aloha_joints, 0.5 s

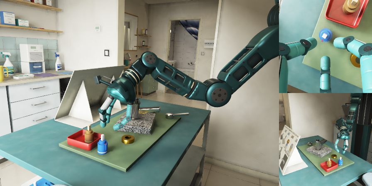R joints -22 33 85 35 -74 125, 595 284 122, 31 17 -93, -20 -95 -25, 34, tips 0 -26 152, 22 13 153, -22 13 153. Torso joints 706. Camera 266 819 371, 38 -90 -22, -92 -39 4
[-0.390, 0.584, 1.484, 0.607, -1.285, 2.175, 0.23, 0.000, -0.026, 0.152, 0.022, 0.013, 0.153, -0.022, 0.013, 0.153, 0.706]

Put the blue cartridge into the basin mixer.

[-0.408, 0.877, 0.906, 0.580, -1.301, 2.148, 0.23, 0.000, -0.026, 0.153, 0.022, 0.013, 0.153, -0.022, 0.013, 0.153, 0.706]
